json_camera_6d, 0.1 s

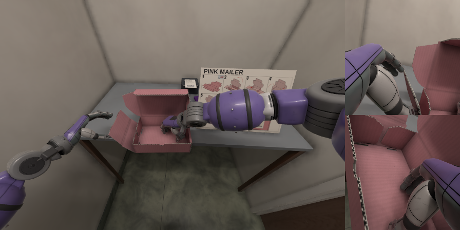R -10 99 560, -1 72 70, -75 -46 47, 62, tips 14 6 124, 20 83 125, 4 83 125, -13 85 122. L -254 41 466, 72 6 70, 26 90 -35, 73, tips 14 -3 124, 21 -91 126, 4 -91 126, -13 -92 122. Base. Head 4 44. Camera 476, 0 -72 -69
{"right": {"position": [-0.010, 0.099, 0.560], "rotation": [-0.657, 0.522, -0.544, -0.754, -0.460, 0.470], "gripper": 0.062, "thumb": [0.014, 0.006, 0.124], "index": [0.020, 0.083, 0.125], "middle": [0.004, 0.083, 0.125], "ring": [-0.013, 0.085, 0.122]}, "left": {"position": [-0.254, 0.041, 0.466], "rotation": [0.647, -0.437, -0.625, 0.264, 0.897, -0.354], "gripper": 0.073, "thumb": [0.014, -0.003, 0.124], "index": [0.021, -0.091, 0.126], "middle": [0.004, -0.091, 0.126], "ring": [-0.013, -0.092, 0.122]}, "base": [0.000, 0.000, 0.000], "head": [0.061, 0.766]}

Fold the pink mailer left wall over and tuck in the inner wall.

{"right": {"position": [-0.005, 0.114, 0.571], "rotation": [-0.660, 0.520, -0.543, -0.752, -0.454, 0.479], "gripper": 0.047, "thumb": [0.015, 0.014, 0.124], "index": [0.020, 0.081, 0.125], "middle": [0.004, 0.083, 0.126], "ring": [-0.013, 0.085, 0.122]}, "left": {"position": [-0.243, 0.034, 0.468], "rotation": [0.582, -0.568, -0.582, 0.332, 0.819, -0.467], "gripper": 0.072, "thumb": [0.016, -0.004, 0.124], "index": [0.021, -0.091, 0.126], "middle": [0.004, -0.091, 0.126], "ring": [-0.013, -0.093, 0.122]}, "base": [0.000, 0.000, 0.000], "head": [0.061, 0.766]}
